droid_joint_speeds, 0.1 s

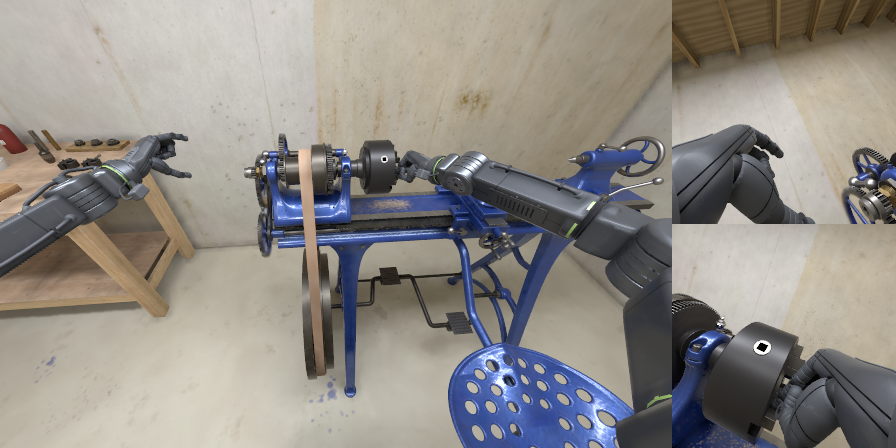R joints 85 52 -89 83 63 -20 52, 697 -218 146, 41 45 -80, 89 0 45, 0, tips 18 37 68, 15 39 104, 5 37 62, -8 33 56, -19 33 50. L joints 73 65 -72 88 15 1 86, 674 299 233, 69 -49 -53, -61 0 -79, 48, tips 12 2 104, 13 -81 105, 5 -37 62, -9 -34 56, -18 -33 50. Torso joints 753. Camera 130 -5 492, 74 -6 -67, -8 -100 0

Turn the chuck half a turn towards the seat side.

[-0.24, 0.00, 0.27, 0.06, -0.62, -0.03, 0.42, 0.99, 0.000, 0.000, 0.000, 0.009, -0.006, 0.003, 0.000, 0.000, 0.000, 0.000, 0.000, 0.000, 0.000, 0.000, 0.000, 0.00, 0.00, 0.00, 0.00, 0.00, 0.00, 0.00, 0.40, 0.000, 0.000, 0.000, 0.000, 0.000, 0.000, 0.000, 0.000, 0.000, 0.000, 0.000, 0.000, 0.000, 0.000, 0.000, 0.000]
